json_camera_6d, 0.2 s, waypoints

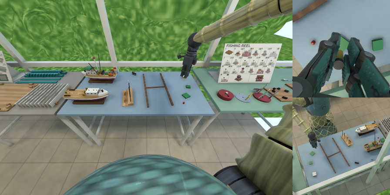R 295 -179 747, 1 71 71, 64 -55 54, 15. Base. Camera 1408, 0 -71 -71
{"arm": {"position": [0.295, -0.179, 0.747], "rotation": [-0.768, -0.448, 0.458, 0.640, -0.548, 0.539], "gripper": 0.015}, "base": [0.000, 0.000, 0.000]}

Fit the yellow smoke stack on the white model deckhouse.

{"arm": {"position": [0.245, -0.183, 0.732], "rotation": [-0.859, -0.359, 0.365, 0.512, -0.603, 0.612], "gripper": 0.000}, "base": [0.000, 0.000, 0.000]}
